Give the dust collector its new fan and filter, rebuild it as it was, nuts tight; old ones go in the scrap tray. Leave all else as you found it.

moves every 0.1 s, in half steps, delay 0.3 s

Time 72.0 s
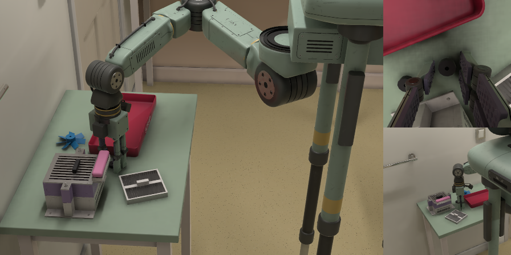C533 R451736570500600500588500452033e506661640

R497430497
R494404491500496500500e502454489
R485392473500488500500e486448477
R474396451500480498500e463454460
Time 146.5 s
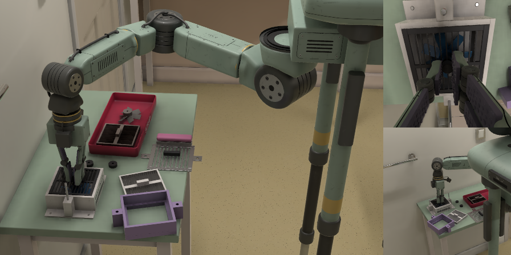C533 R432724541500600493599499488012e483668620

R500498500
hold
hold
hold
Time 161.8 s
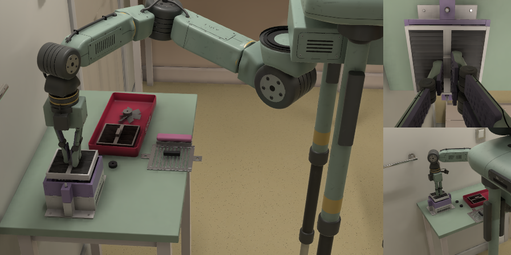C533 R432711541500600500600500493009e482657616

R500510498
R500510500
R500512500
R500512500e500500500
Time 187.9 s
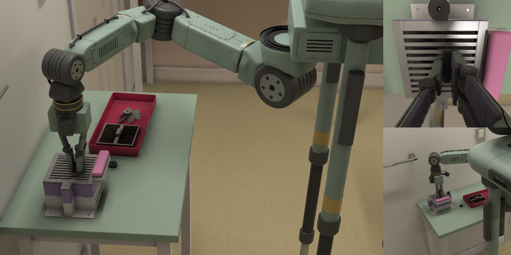C533 R434714540500600500600500493009e483657617

hold
R500504500
hold
hold
R500506500
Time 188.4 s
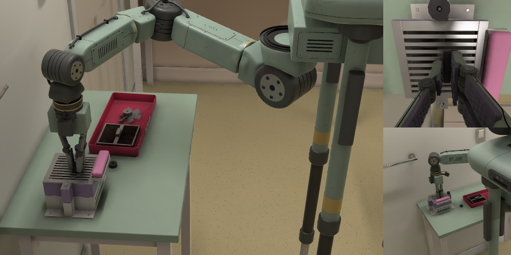C533 R434714540500600501600500493009e483657616

R500508500
hold
R498508499
hold
R500508498
hold
R502508500
hold
R500508500
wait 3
R500508500498500499511
hold
hold
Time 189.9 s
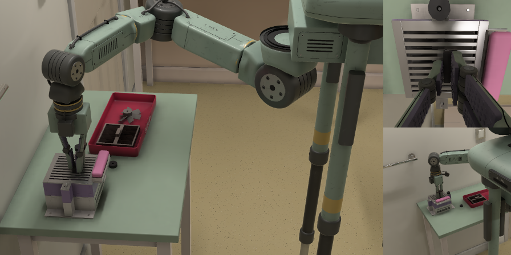C533 R434714540500600501600500493009e483657616

hold
hold
hold
hold
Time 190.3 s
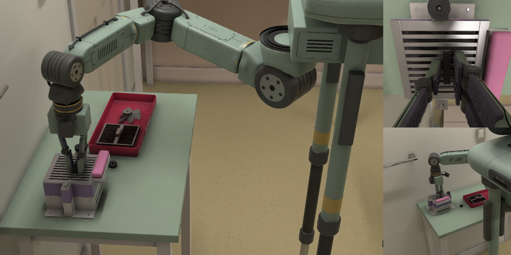C533 R434715540500600500600500493019e483658616

R498500500
R498496500
R500482500
R500466502500490502500e504480499
R500460510500452502500e507484504
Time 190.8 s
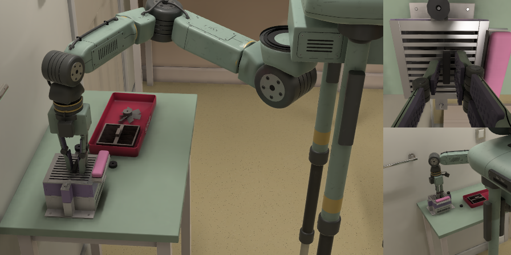C533 R434715540500600500600500493020e483658617

R499464521500408500516e509498512
R497474532500384500500e511510518
R497484538500382500500e511518522
R498492542500380500500e514520525
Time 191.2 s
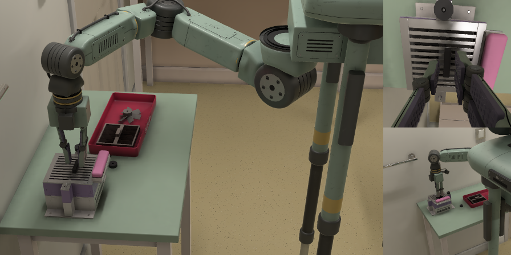C533 R434709541499600500600501506020e483655617

R498496544500378500500e517520527
R498502544500380500500e516520525
R498506542500380500500e516526525
R498514533500390502500e510524516
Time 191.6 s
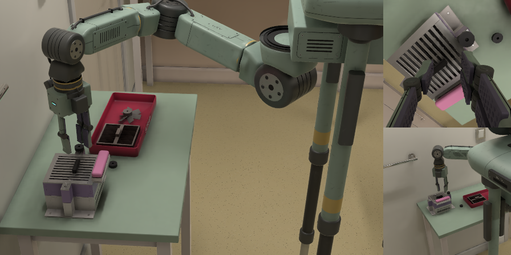C533 R434705550500600499553501585036e487659623

R499522523502402501500e507526513
R500518510502440500500e504518507
Re500508502
R500500500
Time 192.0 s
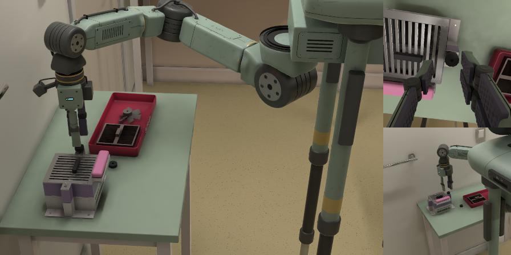C533 R433707557500600499483501599036e489663626

hold
R500502500500494500500
R500508498500462500500
R501514498500432500500e500512502
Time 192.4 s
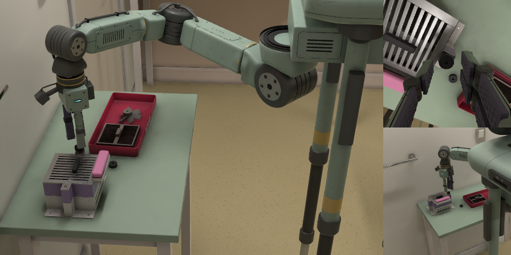C533 R433709558500600500458500591036e489666627

R501518498500446500500e500512502
R500520500e503512505
R500516500e503506503
R500512500500500500464
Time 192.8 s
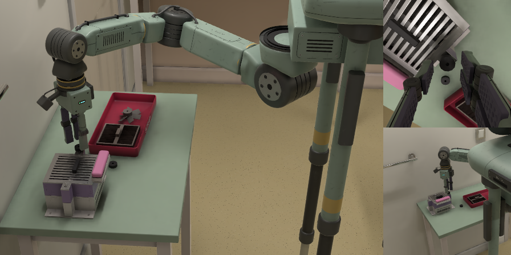C533 R433711558500600500433500574036e489667627

hold
hold
hold
hold
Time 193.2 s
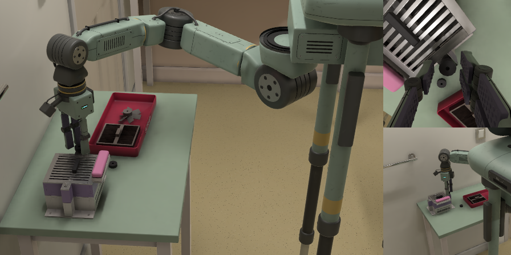C533 R433714558500600500430500571028e489669627

hold
hold
hold
hold
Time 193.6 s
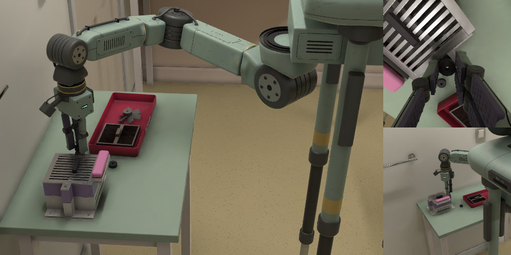C533 R433714558500600500430500571021e489669627

hold
R500500498500548500500
R500500498500598500500e503494503
R500500498500622500500
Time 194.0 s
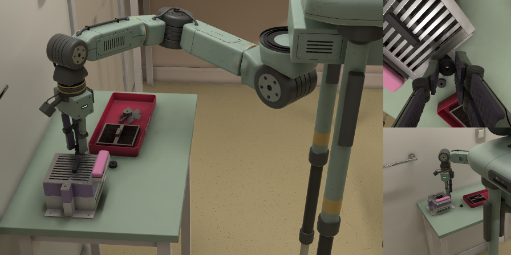C533 R433714558500600500430500571020e489669627

R500500498500624500500e502486501
R500500498500624500500
R500500498500624500500e502488501
R498500499500622500500
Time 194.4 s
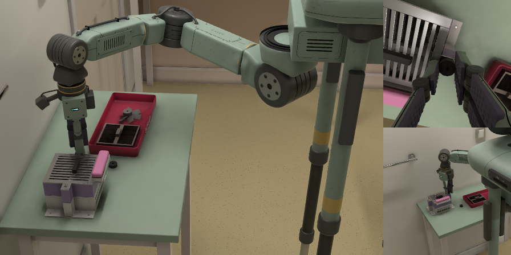C533 R433714558500600500498500600020e490667627

R498500499500626500500e502482500
R498500499500626500500
R498500499500622500500e505486503
R498500500500624500500e505486503
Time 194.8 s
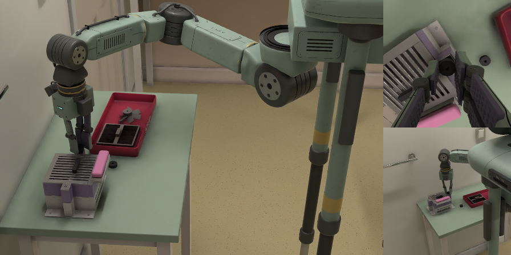C533 R433714558500600500568500573020e490666627

R498500500500624500500e504482501
R498500500500624500500
R498500500500624500500e501482498
R498500500500622500500
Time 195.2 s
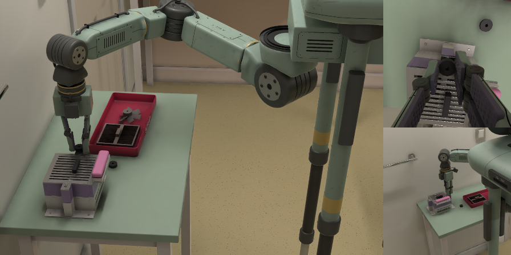C533 R433714558500600500599500484020e490662627

R498500500498624500500e506476501
R498500500498626500500
R500500500500624500500e506474499
R500500500500624500500
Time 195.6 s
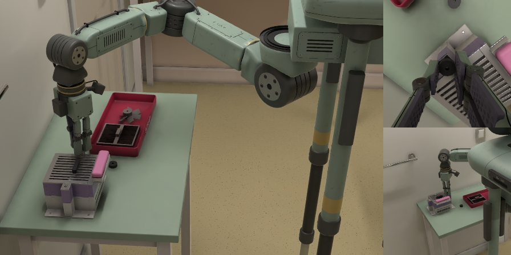C533 R433714558500600500560500420020e491659627

R500500502498626500500e506476499
R500500500498622500500
R500500500498622500500e505474497
R500500500498624500500
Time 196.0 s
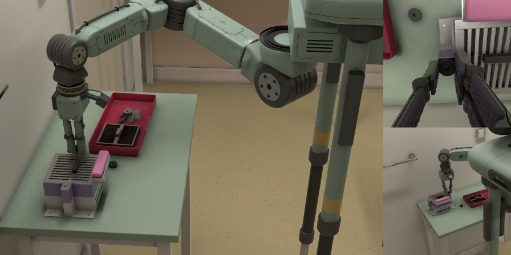C533 R433714558500600500476500403020e492654627

R500500500498626500500e507470494
R500500500498624500500
R500500500498616500511e506470492
R500500500498582500500
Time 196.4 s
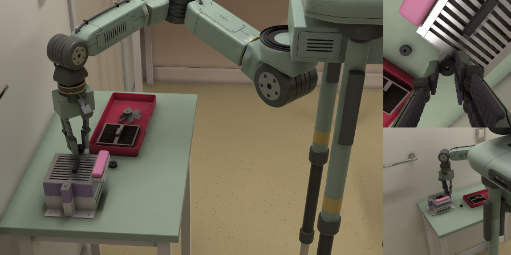C533 R433714558500600500410500456020e493649626

R500500500500544500500
R500500500500516500500
hold
hold
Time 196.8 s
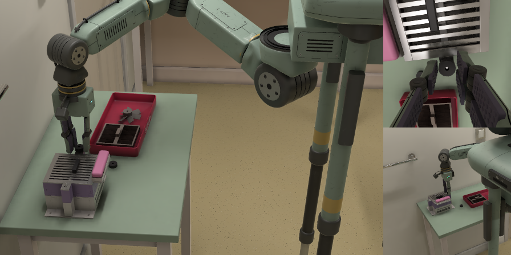C533 R433714558500600500403500523028e494644625

hold
hold
R500500500500452500500
R500500500500402500500e496524507
R500502500500378500500
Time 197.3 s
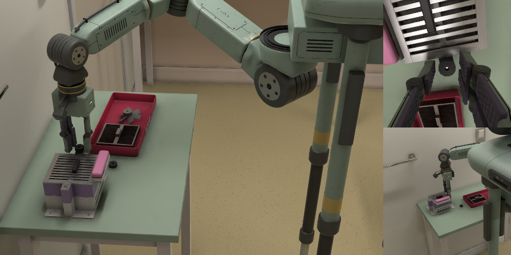C533 R433714558500600500404500527031e494643625

R500500502500378500500e495526505
R498500500500376500500
R498500500500376502500e495524503
R498500499500376502500
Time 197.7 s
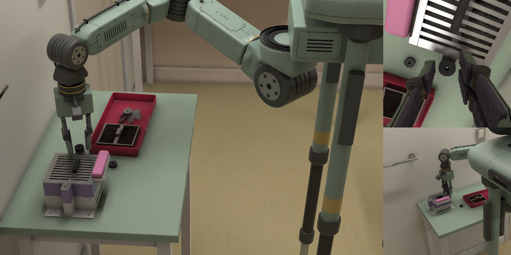C533 R433714558500600499407500463031e493648626

R500500500500376500500e494522501
R500500498500376500500
R500502500502378500500e494520499
R500502498500376502500
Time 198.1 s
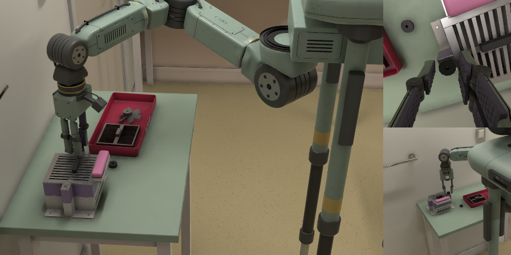C533 R433714558500600499470499405031e492653627

R500500500500378502500e496514499
R500500500500378500500
R500500500500378500500e496516499
R500500498500378500500
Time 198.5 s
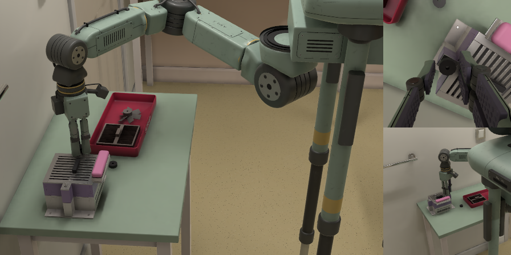C533 R433714558500600499554499416031e491658627

R501500498500378502500e498512500
R502500500500376502500
R500500500500374502500e498514500
R500500500500376500500
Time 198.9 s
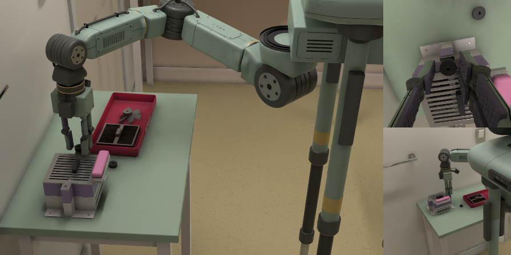C533 R433714558500600499599500486031e490662627

R502500500500378500500e498510499
R502500500500378500500
R500500500500376502500e498510499
R500500500500378502500
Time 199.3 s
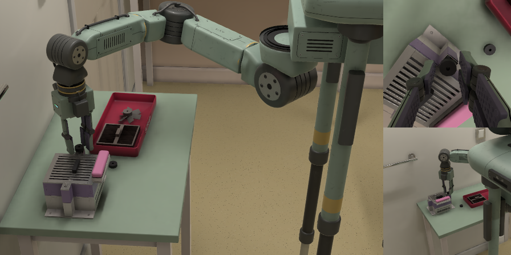C533 R433714558500600499574500568031e490665627

R500500502500378502500e500510502
R502500501500376500500
R500500500500384500469e500502500
R500502500500416500500
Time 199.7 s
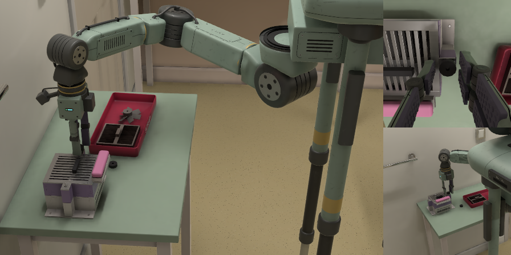C533 R433714558500600499495501600031e490668627

R500500500500458500500
R500500500500484500500
hold
hold
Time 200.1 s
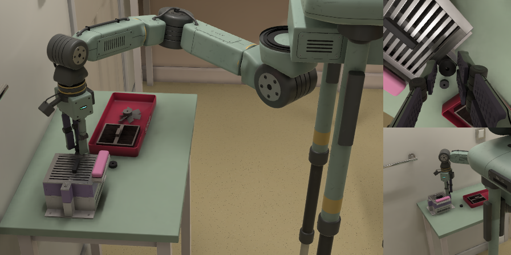C533 R433714558500600499433500574023e490669627

hold
hold
R500500500500548500500
R500500500500598500500e500490498
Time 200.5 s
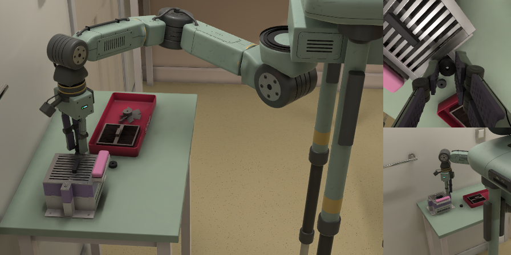C533 R433714558500600499430500571020e490669627

R500500498500622500500
R500500498500624500500e500486498
R500500498500622500500
R500500498500624498500e500486498
